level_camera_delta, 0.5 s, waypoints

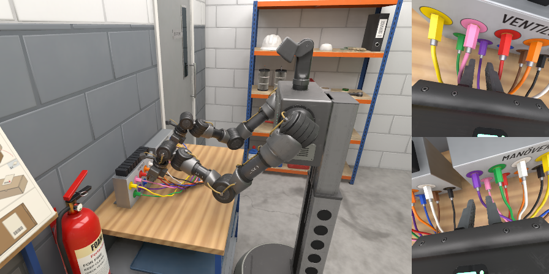R -202 629 1270, -48 87 11, 23 0 97, 23. L -268 687 1030, -45 89 10, 22 0 98, 22. Base. Camera 771, 0 40 92, 100 0 0

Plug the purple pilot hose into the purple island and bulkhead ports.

R531488506500501501513 L528454482501499502514 B500500500
